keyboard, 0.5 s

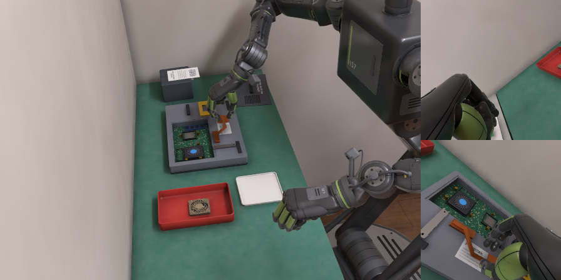R -30 896 1331, -2 100 0, -99 -2 -11, 19, tips 15 29 124, 23 63 125, 6 64 125, -10 40 66, -21 39 59. L 95 791 744, -42 91 2, 91 42 -2, 0, tips 22 -44 81, 17 -48 125, 6 -44 74, -10 -40 66, -22 -39 60. Base. Camera 1769, -5 60 80, 100 8 0

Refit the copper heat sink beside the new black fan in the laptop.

R> d1 f13 s1 q1 z3 thumb 0 -2 0 index 0 2 0 middle 0 1 0
